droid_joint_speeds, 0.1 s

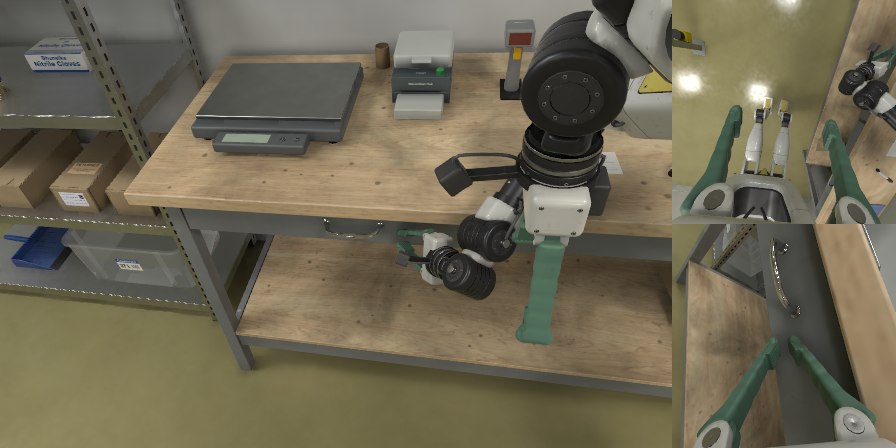R joints 82 41 -100 90 -7 -94 64, 631 -463 781, 57 -72 -40, -2 -49 87, 13. L joints 162 -1 -100 99 -71 41 -166, 433 -32 1181, 0 0 -100, 0 -100 0, 124. Torso joints 439. Camera 515 360 1644, 23 -69 -69, -97 -21 -12

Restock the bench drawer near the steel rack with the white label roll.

[0.01, 0.01, -0.03, -0.04, 0.00, 0.05, 0.01, 0.90, 0.00, 0.00, 0.00, 0.00, 0.00, 0.00, -0.01, 0.00, 0.000]
